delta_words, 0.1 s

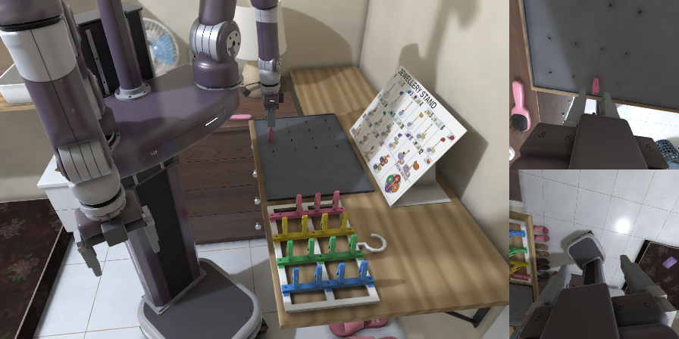R -252 531 412, 1 100 0, -88 0 -47, 94. L 34 701 1131, 1 100 1, 9 1 -100, 30. Base. Camera 802, -2 63 77, 100 3 0

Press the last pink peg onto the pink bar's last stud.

R right 0 tipaway 0 L right 1 near 1 B500500500
